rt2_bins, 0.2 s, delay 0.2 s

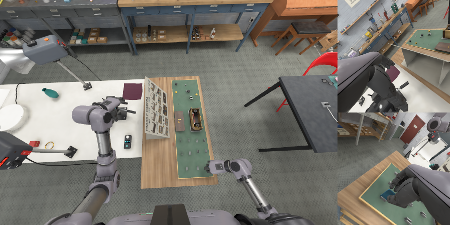R 123 -283 80, 0 6 -100, -9 99 6, 18, tips 15 30 125, 22 64 126, 5 63 126, -11 40 66, -27 38 59. L 480 270 319, 0 0 -100, -94 34 0, 96, tips 15 12 123, 26 -105 124, 5 -106 125, -16 -106 122, -40 -102 103. Base. Head -3 69. Camera 216 -3 939, 36 -2 -93, -5 -100 0

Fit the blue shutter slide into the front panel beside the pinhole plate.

0 128 128 128 128 128 128 240 128 132 128 127 125 128 128 125 128 128 128 128 128 128 128 128 128 128 128 128 128 0 128 128 128 128 128 128 128 128 128 128 128 128 128 128 128 128 128 128 128 128
